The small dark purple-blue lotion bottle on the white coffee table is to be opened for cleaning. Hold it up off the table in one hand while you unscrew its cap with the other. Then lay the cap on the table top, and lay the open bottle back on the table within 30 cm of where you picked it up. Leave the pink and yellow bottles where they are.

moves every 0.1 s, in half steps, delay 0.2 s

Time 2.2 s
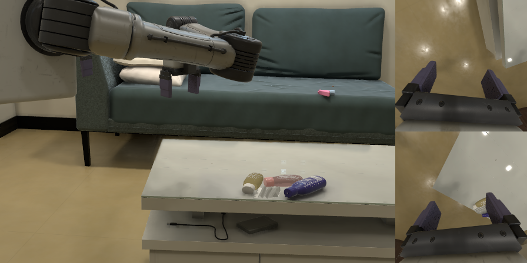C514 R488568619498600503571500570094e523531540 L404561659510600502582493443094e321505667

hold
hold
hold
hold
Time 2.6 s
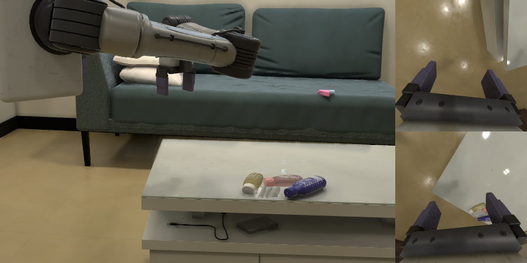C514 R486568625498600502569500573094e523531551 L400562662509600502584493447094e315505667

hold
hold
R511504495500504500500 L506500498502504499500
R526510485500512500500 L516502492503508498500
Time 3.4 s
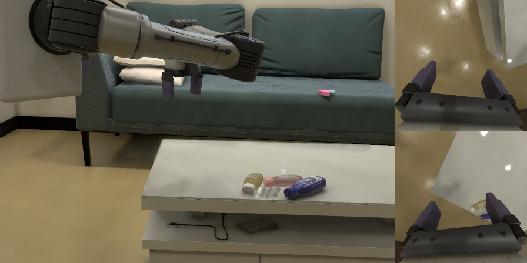C514 R494571620499600504577498563094e527533544 L405562660513599504578492438094e319520670

R579530460503536498500 L553508479512528492460
R576532459503536498500 L556510480510530493463
R577530461503536498500 L556510482510530493500
R576530462503538498500 L554508481513528494500
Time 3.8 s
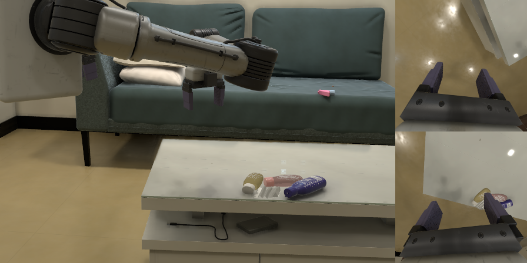C514 R510577612502600506591496542079e531536531 L416564655519598508563494423061e331540673

R572530464503538498500 L553508479514528493500
R571532465504536499500 L552508477514528493500
R571532465504536499500 L551508476513528494500e558528505
R571532465504536499500 L551506476514528496500e557514510
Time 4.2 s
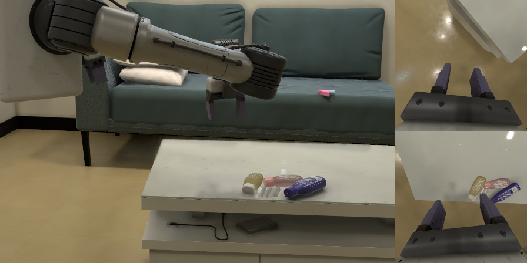C514 R525583604505600507598494516072e533539520 L427566651526596512546499411042e345551674

R567530467506536498500 L552506477516528494500
R566532469506536498500 L553506479516528494500
R563530468506536498500 L553508479516528494500e554512502
R563532468504536499500 L553508479516528494500e550498507
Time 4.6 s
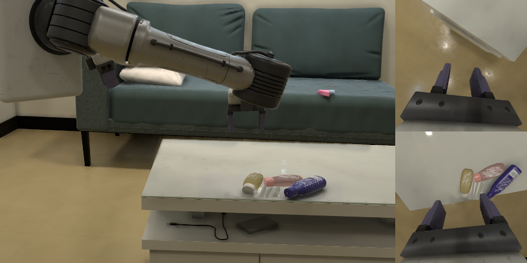C514 R539590598507599509599494490072e534541512 L438567647532593517528508404042e357555676

R562532471506536498500 L551506478517528496500e551500505
R559530473507536500500 L551506478517526496500e554508498
R556530472507536500500 L553506479517526496500e553500501
R558530471507536500500 L555508478517526496500e551490505
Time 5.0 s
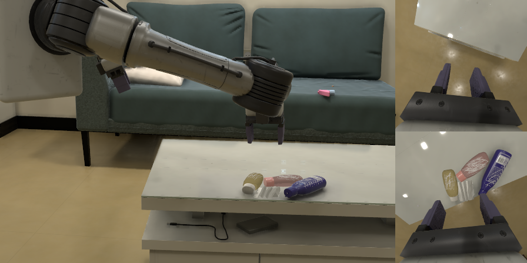C514 R552596592510599511594494465072e534544506 L449569642538590521509519402042e368555676

R556532475507536500500 L553508479519526497500e553490503
R552530477507536500500 L551506478519526497500e552488502
R548530478507534500500 L549506480518526498500e548482504
R543526478507530500500 L544504483515522497500e543484500
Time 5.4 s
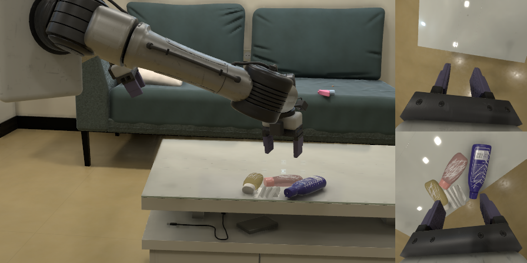C514 R564603586513598513581497442072e533547503 L460570638544586525491531405042e379554677

R535520484504524499500 L533504485512516497500e533488500
R522512490503516501500 L522502490509510499500e523488502
R509506496503508501500 L511502495504506499500e513490501
hold
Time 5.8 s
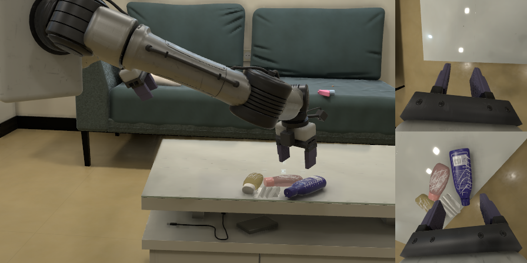C514 R571607583515598514570500428072e532548502 L467571635549583527480540411042e386550677

hold
hold
hold
hold
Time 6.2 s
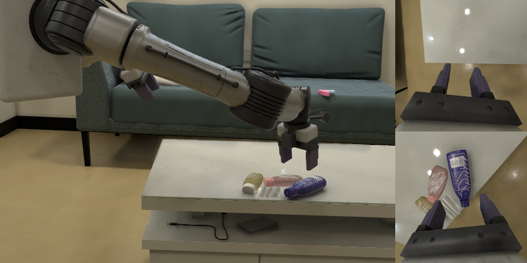C514 R571607583515598515569500428072e532548502 L468571635549583527480541411042e387550677

R504512502500500500493
R508528504
R511544505
R513552506500502500500
R513556506
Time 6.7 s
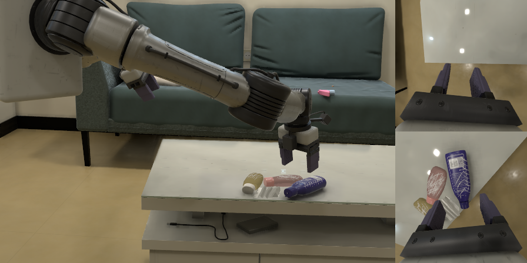C514 R572610583515598515569500428072e532549503 L468571635549583527480541411042e387550677

R512554507
R509546506
R506538506
R505528504
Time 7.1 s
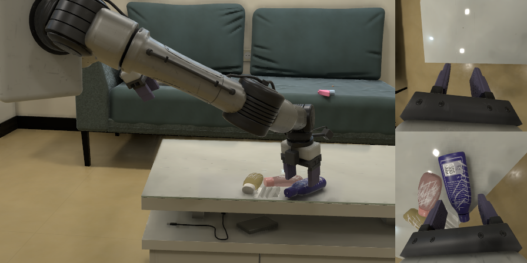C514 R575622584515598514568501427065e529555510 L468571635549583527480541411042e387550677

R502518503
R503508501
hold
R500500500
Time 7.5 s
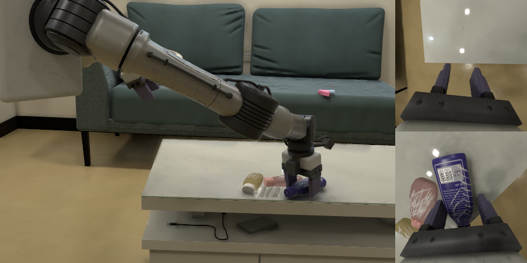C514 R576627585515598515568501427065e528557513 L467571635549583527480541411042e387550677

R500500500500500500460
R500500500500500500460
R500500500500500500460
R500500500500500500460
R500500500500500500460
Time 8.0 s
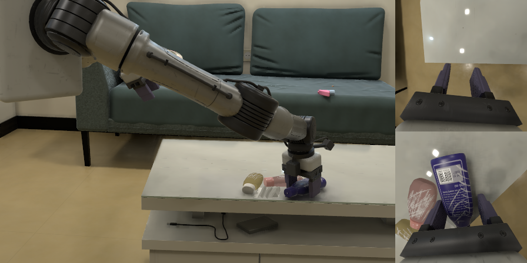C514 R576627585515598515568500427061e528557513 L468571635549583527480541411042e387550677

R500500500500500500490
R500500500500500500490
R500500500500500500490
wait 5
R500492500 L506500494503504501500
R500480500 L513502487506506501500e524486501
R498466501498500504500 L525504476511512502500e543474500
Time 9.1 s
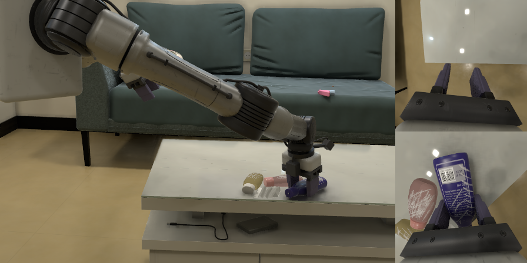C514 R576627585515598515568500427051e528557513 L468571635549583527480541411042e387550677

R496458501497502509500 L536504467517516503500e561466498
R488452503493504519500 L540506459519520504500e572458493
R478452507492506527500 L543506457521520503500e577454490
R464456514491508533500 L543506457522522504500e580452483
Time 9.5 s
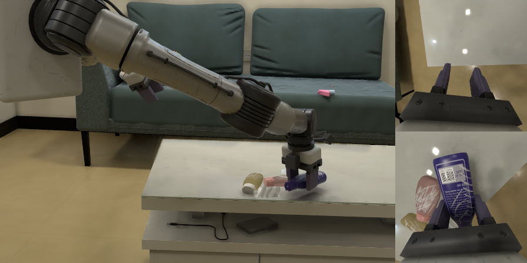C514 R575620585511599513568502426051e530553512 L473572629550581530471548417042e399544677

R452460518489508534500 L542506455521522506500e581452477
R436462523488508532500 L542506455521522506500e579452471
R427462527488508532500 L542508455521520506500e579450467
R417464534488506532500 L542508455523520506500e577450464
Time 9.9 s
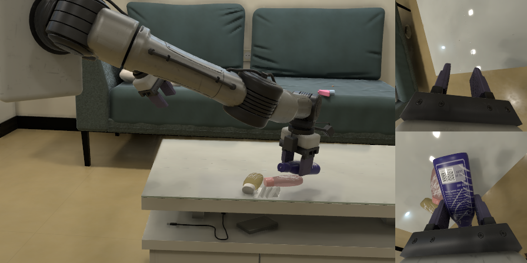C514 R568612588492599507563510423051e530550516 L481573621552578534459558429042e411536674

R409466536487506530500 L542508455523520506500e577446456
R404470540487506528500 L542506455522520507500e572448452
R404472540489506527500 L541506456522520507500e568446447
R402476541488504525500 L541506456522520507500e565446442
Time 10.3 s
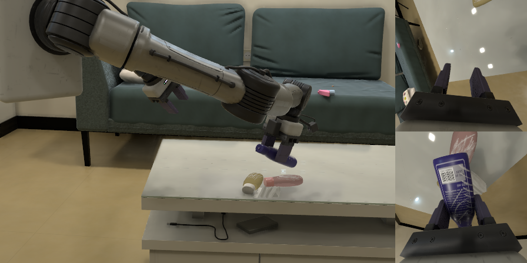C514 R549604595469595498555516418051e529550523 L491575611554574539446567448042e431523663

R404478540488504522500 L542506455522518507500e565444435
R408480539490504521500 L542506458522516507500
R419482534491504518500 L535506462519516507500
R437486528494502513500 L526504471513512506500e530482458
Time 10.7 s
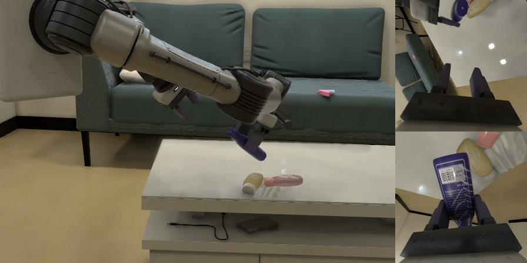C514 R532600602455589492550518415051e526551529 L498577604556571542438570465042e441515654

R457492519496502508500 L517504482509508503500e523476466
R479496509 L509500492
hold
R500500500501500502500 L502500499
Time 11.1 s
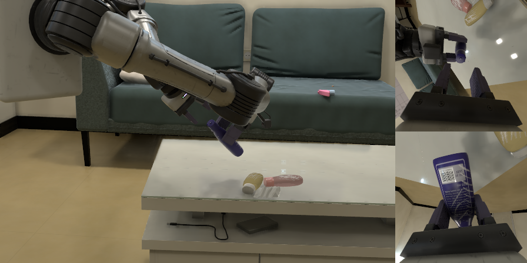C514 R518597608446584489547519414051e524554534 L504578598557569545432570478042e448510644

hold
hold
L506508506
L515516512
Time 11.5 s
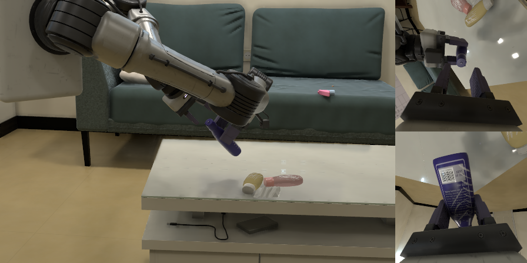C514 R518597608445583489546519413051e523554534 L505578597557569545432570479042e449510643

L522526519
L525530519
L525530519
L520524516
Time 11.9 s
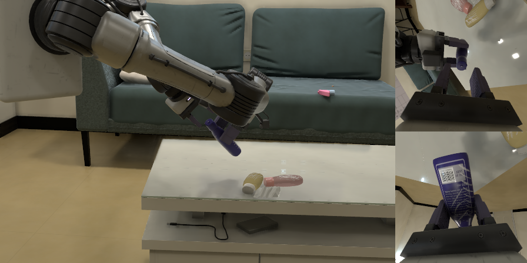C514 R518597608445583489546519413051e523554534 L508582600557569545432570478042e449513644

L515518512
L510512508
L506506506
hold
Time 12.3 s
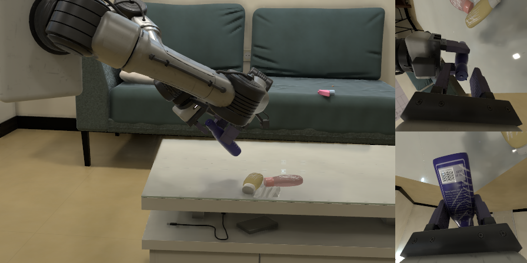C514 R518597608445583489546519413051e523554534 L512586603557569545432570478042e449515644

L500500500
L499500498501502502460
L499500498500502500460
L500500500500500500460
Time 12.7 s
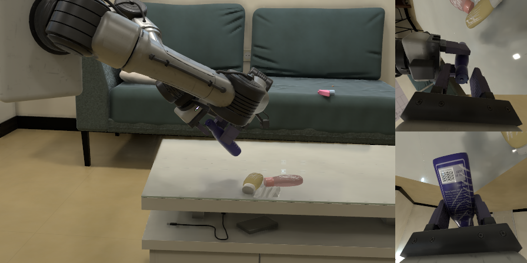C514 R518597608445583489546519413051e523554534 L512587603557569545432570479042e449515644

hold
L500500500500500500460
hold
hold
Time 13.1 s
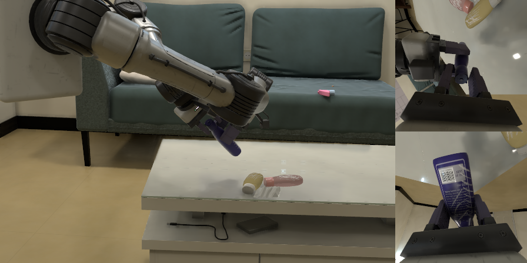C514 R518597608445583489546519413051e523554534 L512587603557569545432570479030e449515644

hold
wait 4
L500500500487484492500
L500500500472466480500
L501498502454444463500
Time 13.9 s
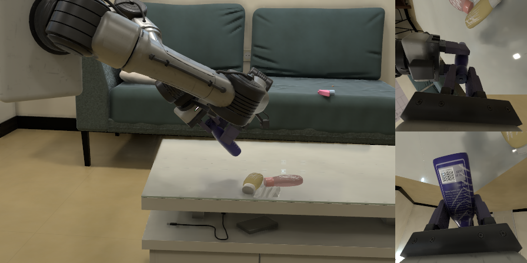C514 R518597608445583489546519413051e523554534 L512587603557569545432570479022e449515644

L501500502440428453500
R500500500504504502500 L500500500434420448500
L500500500434420448500
L499500498434422448500
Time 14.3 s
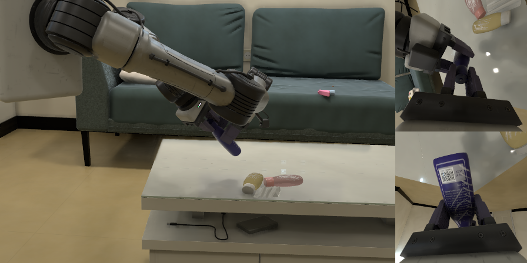C514 R518597608446583489546518413051e523554534 L512587603556569545470568434022e445529648

R500500500500498500500 L500500500434422448500
L501500502434422448500
L501500502434422448500e466588489
L500500500434422448500
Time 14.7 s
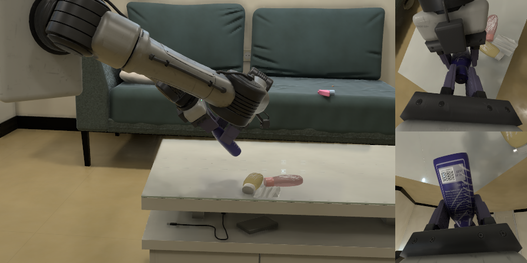C514 R518597608446583489546519413051e523554534 L512587603556569545535530411022e439545648

L499500498436422447500
L500500500436422447500
L500500500436422447500
L501500502436424447500
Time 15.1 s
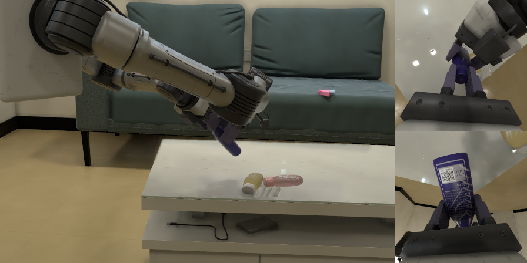C514 R518597608446583489546519413051e523554534 L512587603556569546579473445022e432562643

L500500500436422447500
L500500500434422448500
L500500500434422448500
L500500500436422447500
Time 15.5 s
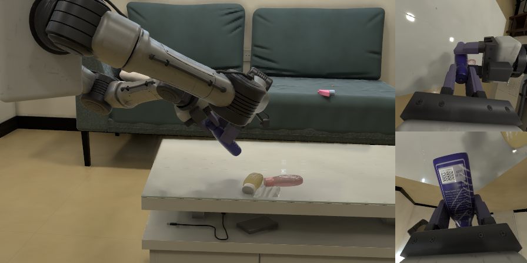C514 R518597608446583490546519413051e523554534 L512587603556569546573433513022e426577633

L500500500436422447500
L500500500437422448500
L500500500435422449500
L500500500437422448500
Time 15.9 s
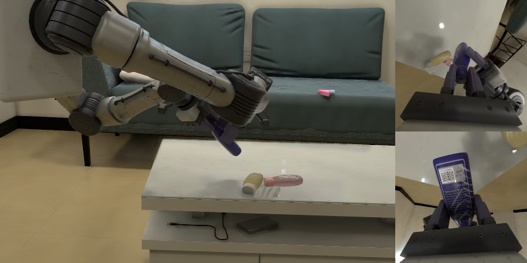C514 R518597608446583490546519413051e523554534 L512586603557569545521435573022e421588618

L499500503436420447500e481530417
L499500503435420449500e488518443
L499500503435420449500e495508470
L499498503437420448500e499500496
